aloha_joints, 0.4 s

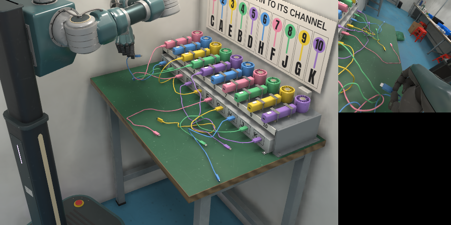R joints 95 9 -109 92 -69 106 39, 425 -5 141, 10 -9 -99, -72 -70 -1, 0, tips 18 39 106, 19 52 108, 7 45 63, -10 43 56, -22 42 51. Torso joints 705. Base. Camera -665 -1125 892, 64 54 -55, 65 -76 0
[1.664, 0.163, -1.894, 1.600, -1.205, 1.845, 0.681, 0.00, 0.018, 0.039, 0.106, 0.019, 0.052, 0.108, 0.007, 0.045, 0.063, -0.010, 0.043, 0.056, -0.022, 0.042, 0.051, 0.705, 0.000, 0.000, 0.000]

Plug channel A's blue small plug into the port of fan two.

[1.697, 0.138, -1.978, 1.489, -1.414, 1.840, 0.197, 0.00, 0.020, 0.057, 0.094, 0.022, 0.035, 0.096, 0.007, 0.045, 0.063, -0.010, 0.043, 0.056, -0.022, 0.042, 0.050, 0.704, 0.000, 0.000, 0.000]
